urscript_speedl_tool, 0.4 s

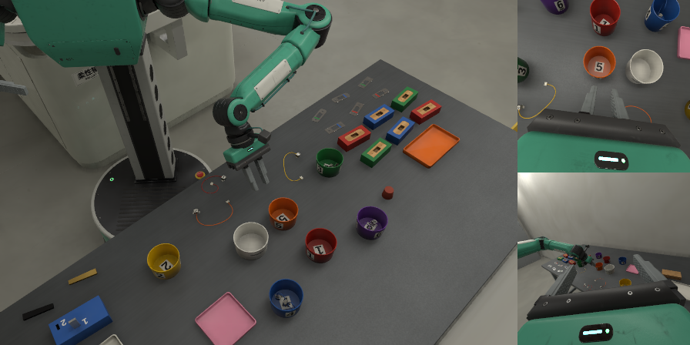R -532 596 685, 98 7 -18, -18 -1 -98, 110. L -11 906 732, 32 87 -38, -77 1 -64, 26. Camera 1010, -1 76 65, 100 1 0

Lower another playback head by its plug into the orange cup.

speedl(in_tool([0.000, 0.001, -0.001, 0.00, 0.00, 0.00]), a=5) # right
rq_move(0) # right
speedl(in_tool([-0.168, 0.124, 0.016, -0.06, -0.07, 0.12]), a=5) # left
rq_move(195) # left
